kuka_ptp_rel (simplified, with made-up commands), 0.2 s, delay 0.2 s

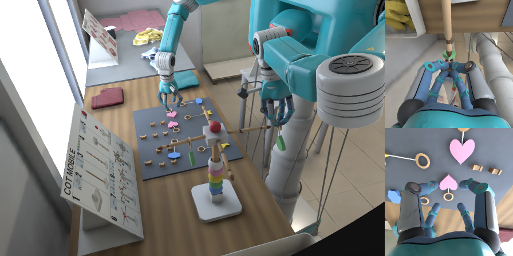R joints 46 66 -86 95 -110 51 -89, 374 -397 74, 0 0 -100, 70 -72 0, 56, tips 0 -35 123, 34 0 123, 0 35 123, -34 0 123. L joints 76 39 -81 133 -94 99 50, 252 161 297, -6 27 -96, 49 -83 -26, 6, tips 0 10 122, 10 0 122, 0 -10 121, -9 0 122. Torso joints 638. Base. Camera 706 624 771, -31 -72 -62, -90 43 -6

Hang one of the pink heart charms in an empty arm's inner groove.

R: PTP_REL {A1 -0.63, A2 -1.02, A3 -0.17, A4 -1.53, A5 -0.25, A6 -0.76, A7 -0.40}
R: GRIP(56.1)
L: PTP_REL {A1 0.27, A2 0.10, A3 0.29, A4 -0.99, A5 0.07, A6 -0.04, A7 -1.29}
L: GRIP(0.0)
